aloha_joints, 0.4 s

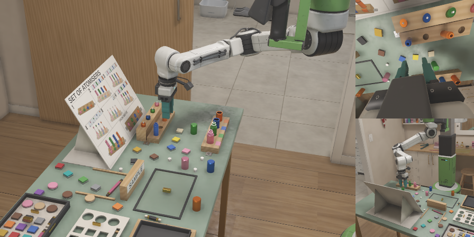R joints 48 69 -96 106 69 -90 56, 841 -1 923, -1 0 -100, 6 -100 0, 38. Torso joints 494. Base. Camera 307 1515 1804, 27 -83 -49, -95 -32 2
[0.839, 1.212, -1.678, 1.853, 1.204, -1.576, 0.972, 0.41, 0.494, 0.000, 0.000, 0.000]

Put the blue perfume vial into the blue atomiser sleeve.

[0.712, 1.180, -1.684, 1.623, 1.172, -1.487, 0.889, 0.41, 0.494, 0.000, 0.000, 0.000]
